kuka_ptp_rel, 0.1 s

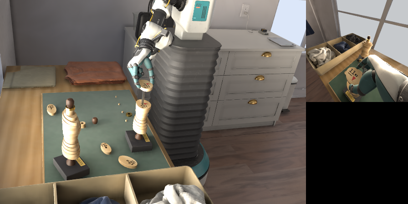R joints 34 28 93 4 -86 72, 591 -455 298, 46 20 -86, 39 -92 -1, 35, tips 15 11 124, 15 77 126, 6 45 63, -10 43 56, -22 42 51. Torso joints 382. Base. Camera 1647 -816 822, -82 31 -47, 30 95 11

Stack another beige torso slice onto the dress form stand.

PTP_REL {A1 -0.01, A2 -0.25, A3 -0.15, A4 -0.56, A5 -0.03, A6 0.34}
GRIP(19.7)
